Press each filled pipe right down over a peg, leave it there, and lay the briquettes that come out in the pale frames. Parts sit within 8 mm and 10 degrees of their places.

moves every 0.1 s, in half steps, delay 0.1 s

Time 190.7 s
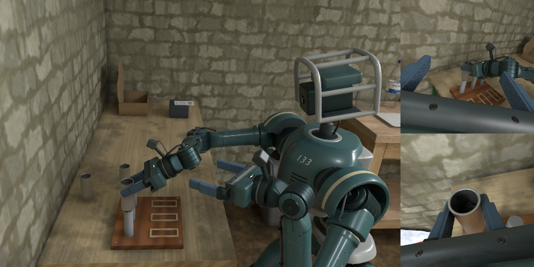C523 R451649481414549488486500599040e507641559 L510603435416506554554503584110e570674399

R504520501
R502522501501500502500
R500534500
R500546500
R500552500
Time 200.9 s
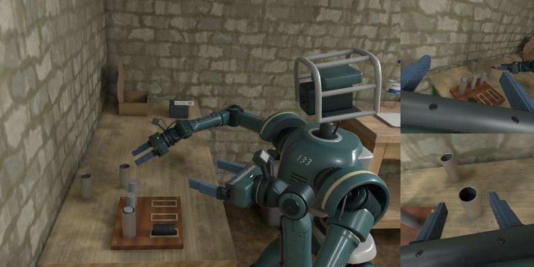C523 R446665561417550474470500596067e546640627 L510603435416506554554503584110e570674399

hold
R499502498
hold
hold
R486518495
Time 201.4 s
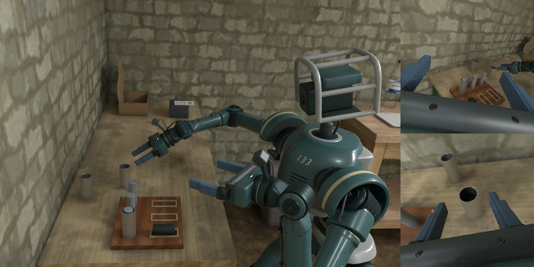C523 R446665561417550474470500596067e545640627 L510603435416506554554503584110e570674399

R473536493
R462552487
R457554486500500500491
R459546486
R466530490
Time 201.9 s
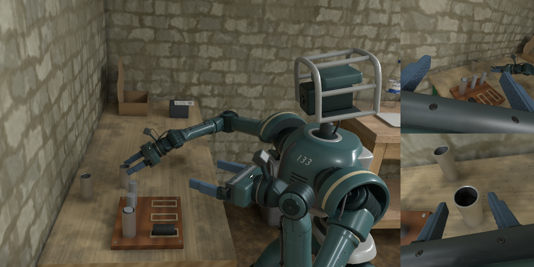C523 R438676558417550474470500595059e540646623 L510603435416506554554503584110e570674399

R482514494
hold
R500500500
R500500500500500500475
hold
hold
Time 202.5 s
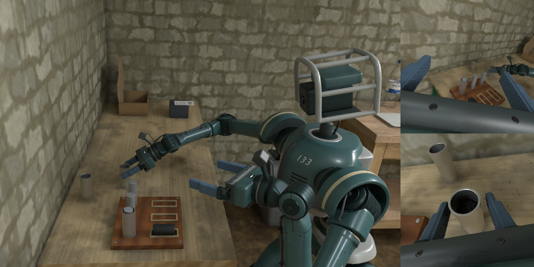C523 R434679557417550474470500595053e537648620 L510603435416506554554503584110e570674399

hold
hold
hold
R500500500500500500491
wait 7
R501498502
hold
hold
hold
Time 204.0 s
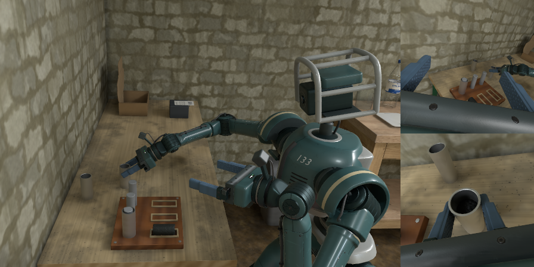C523 R434679557417550474470500595040e537648620 L510603435416506554554503584110e570674399

R499496504491504498500
R499494511482508496500
R496494518474514494500
R495494522466520490500
R494496526460524488500
